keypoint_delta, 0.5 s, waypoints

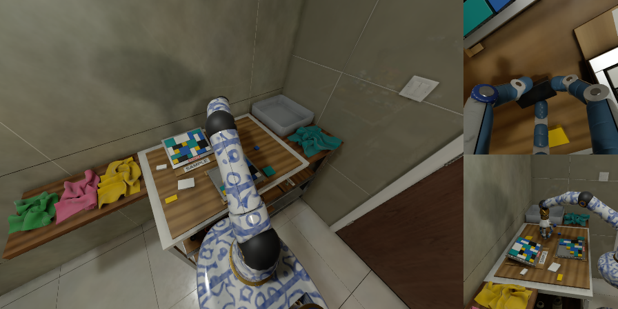R -38 636 667, 4 100 -5, -88 6 47, 28, tips 0 -20 147, 19 11 147, -20 12 147. Base. Head -30 48. Camera 709, 0 74 67, 100 0 0

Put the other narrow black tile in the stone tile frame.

R483506356505491474532498459t500508497i493496497m509493496 B500500500 E501500
